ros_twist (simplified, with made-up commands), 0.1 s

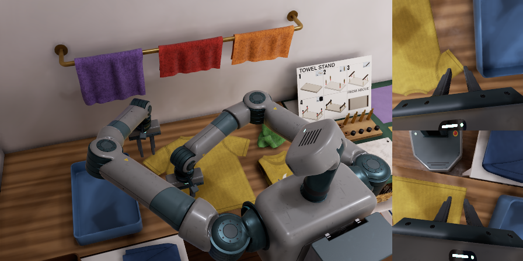R 404 225 895, 0 -1 -100, 15 99 -1, 38. L 697 276 894, -1 0 -100, 16 99 0, 38. Base. Camera -296 503 2099, 62 -29 -73, -42 -91 0

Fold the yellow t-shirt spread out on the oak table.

right_twist: {linear: {x: -0.016, y: 0.006, z: -0.195}, angular: {x: 0.00, y: 0.00, z: 0.00}}
right_gripper: {position: 0.038}
left_twist: {linear: {x: 0.020, y: -0.008, z: -0.196}, angular: {x: 0.00, y: 0.00, z: 0.00}}
left_gripper: {position: 0.038}
cmd_vel: {linear: {x: 0.000, y: 0.000}, angular: {z: 0.00}}
